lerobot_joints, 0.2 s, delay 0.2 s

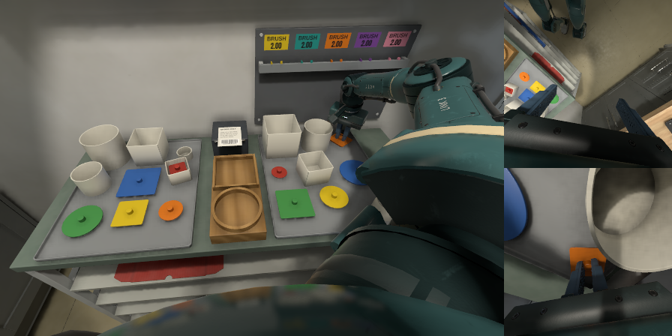R joints 86 72 -123 42 -70 58 -135, 385 -727 879, 4 -17 -99, 97 22 0, 14. L joints 151 59 -112 109 -51 109 -129, 331 279 1273, 0 0 -100, 0 100 0, 110. Torso joints 446. Base. Head -40 45. Camera 91 -53 1376, 54 -46 -71, -65 -76 0
{"right_j1.pos": 85.6, "right_j2.pos": 71.7, "right_j3.pos": -122.6, "right_j4.pos": 42.2, "right_j5.pos": -69.6, "right_j6.pos": 58.0, "right_j7.pos": -134.5, "right_grip.pos": 13, "left_j1.pos": 150.7, "left_j2.pos": 59.0, "left_j3.pos": -112.4, "left_j4.pos": 109.3, "left_j5.pos": -51.3, "left_j6.pos": 109.1, "left_j7.pos": -129.2, "left_grip.pos": 100, "t1.pos": 446.0, "forward.pos": 0.0, "left.pos": 0.0, "turn_left.pos": 0.0, "pan.pos": -40.2, "tilt.pos": 45.1}

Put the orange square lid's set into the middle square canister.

{"right_j1.pos": 99.1, "right_j2.pos": 79.8, "right_j3.pos": -122.2, "right_j4.pos": 54.4, "right_j5.pos": -82.7, "right_j6.pos": 65.9, "right_j7.pos": -128.2, "right_grip.pos": 0, "left_j1.pos": 150.8, "left_j2.pos": 59.1, "left_j3.pos": -112.4, "left_j4.pos": 109.3, "left_j5.pos": -51.3, "left_j6.pos": 109.1, "left_j7.pos": -129.2, "left_grip.pos": 100, "t1.pos": 446.1, "forward.pos": -0.1, "left.pos": 0.0, "turn_left.pos": 0.0, "pan.pos": -40.2, "tilt.pos": 45.1}
